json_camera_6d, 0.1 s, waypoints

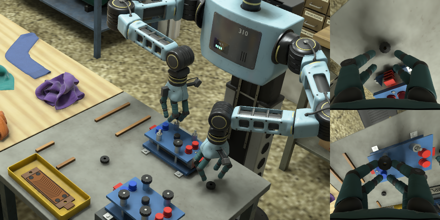R 27 19 1692, -9 81 58, 48 55 -69, 24, tips 19 -20 131, 19 20 131, -19 12 129, -19 -12 129. L 143 195 1601, -9 81 58, -95 10 -29, 38, tips 19 27 131, 19 -27 131, -19 -27 131, -19 27 131. Base. Camera 1125, 9 -81 -58
{"right": {"position": [0.027, 0.019, 1.692], "rotation": [0.874, -0.217, 0.434, 0.477, 0.546, -0.688], "gripper": 0.024, "thumb": [0.019, -0.020, 0.131], "index": [0.019, 0.020, 0.131], "middle": [-0.019, 0.012, 0.129], "ring": [-0.019, -0.012, 0.129]}, "left": {"position": [0.143, 0.195, 1.601], "rotation": [0.291, 0.581, -0.760, -0.952, 0.100, -0.288], "gripper": 0.038, "thumb": [0.019, 0.027, 0.131], "index": [0.019, -0.027, 0.131], "middle": [-0.019, -0.027, 0.131], "ring": [-0.019, 0.027, 0.131]}, "base": [0.000, 0.000, 0.000]}

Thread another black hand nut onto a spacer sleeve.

{"right": {"position": [0.026, 0.028, 1.696], "rotation": [0.841, -0.253, 0.478, 0.533, 0.532, -0.658], "gripper": 0.009, "thumb": [0.019, -0.014, 0.129], "index": [0.019, 0.010, 0.129], "middle": [-0.019, 0.012, 0.129], "ring": [-0.019, -0.013, 0.129]}, "left": {"position": [0.142, 0.208, 1.610], "rotation": [0.283, 0.581, -0.763, -0.955, 0.095, -0.282], "gripper": 0.038, "thumb": [0.019, 0.027, 0.131], "index": [0.019, -0.029, 0.131], "middle": [-0.019, -0.027, 0.131], "ring": [-0.019, 0.027, 0.131]}, "base": [0.000, 0.001, 0.000]}
